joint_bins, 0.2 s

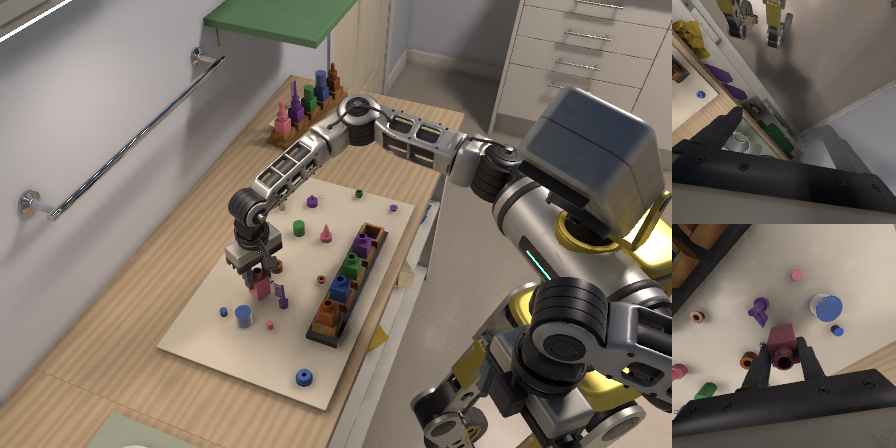R joints 97 53 -113 79 -82 74 -88, 503 -357 876, 0 0 -100, 93 38 0, 35. L joints -13 136 45 106 -40 97 -137, 329 234 1204, 0 0 -100, 0 100 0, 110. Torso joints 393. Base. Camera 640 445 1837, -26 -66 -70, -94 35 1

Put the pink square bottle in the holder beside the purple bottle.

137 130 132 131 130 140 128 56 128 128 128 128 128 128 128 255 128 128 128 128
